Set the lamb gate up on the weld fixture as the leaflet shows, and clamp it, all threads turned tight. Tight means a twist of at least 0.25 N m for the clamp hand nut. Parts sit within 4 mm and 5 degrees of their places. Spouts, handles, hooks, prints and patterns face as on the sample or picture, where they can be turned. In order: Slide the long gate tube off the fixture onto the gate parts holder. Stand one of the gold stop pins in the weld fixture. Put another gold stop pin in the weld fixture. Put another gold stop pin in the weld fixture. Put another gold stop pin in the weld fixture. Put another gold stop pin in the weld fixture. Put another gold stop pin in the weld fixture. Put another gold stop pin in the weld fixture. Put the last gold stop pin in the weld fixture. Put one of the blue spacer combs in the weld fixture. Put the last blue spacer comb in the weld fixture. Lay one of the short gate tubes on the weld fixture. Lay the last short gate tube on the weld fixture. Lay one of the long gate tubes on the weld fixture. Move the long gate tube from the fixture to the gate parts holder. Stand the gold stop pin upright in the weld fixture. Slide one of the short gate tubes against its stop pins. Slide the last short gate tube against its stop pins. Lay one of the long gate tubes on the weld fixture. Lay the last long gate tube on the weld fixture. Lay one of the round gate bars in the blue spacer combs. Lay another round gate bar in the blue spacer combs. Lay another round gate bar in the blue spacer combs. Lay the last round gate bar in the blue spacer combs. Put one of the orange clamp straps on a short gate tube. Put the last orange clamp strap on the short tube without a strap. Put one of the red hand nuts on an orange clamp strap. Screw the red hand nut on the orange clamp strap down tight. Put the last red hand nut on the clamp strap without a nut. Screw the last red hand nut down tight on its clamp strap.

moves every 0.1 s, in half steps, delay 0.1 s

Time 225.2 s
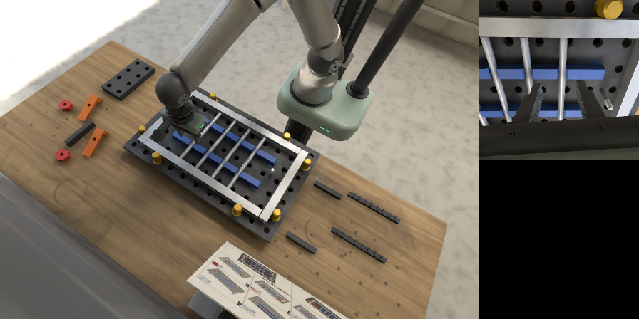C560 R473668361507598517409499542044e528572403

R476522453512490494500
R489524475507494496500
R496512491
hold
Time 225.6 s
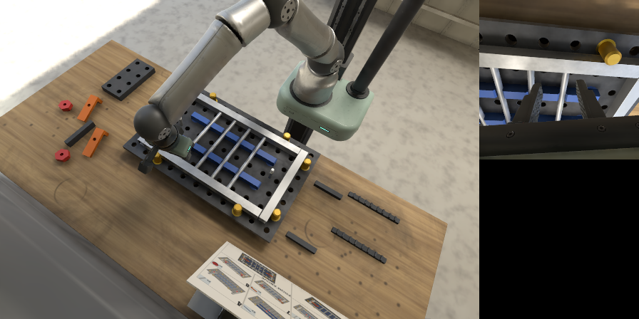C560 R469671352511596525407501537044e523581395

hold
B500499500
B500495500
B500487499
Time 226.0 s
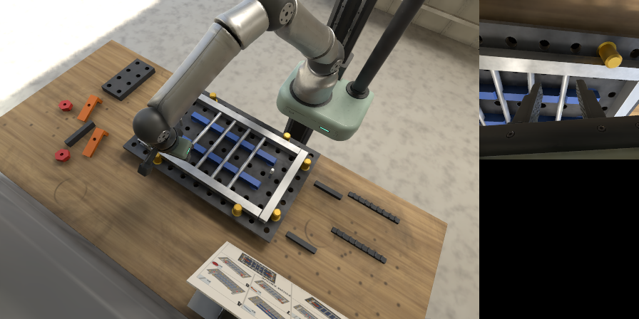C560 R468671352510596525407500537044e522581396

B500477499
R498502501 B500468499
B499459499
B499452498
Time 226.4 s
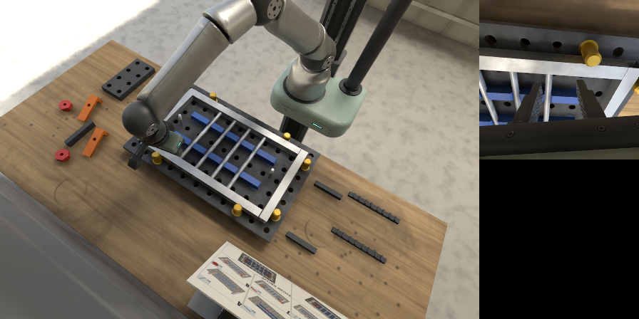C560 R458672358510596525407500537044e511581403

B500446498
B499441498
B499437498
B500435497
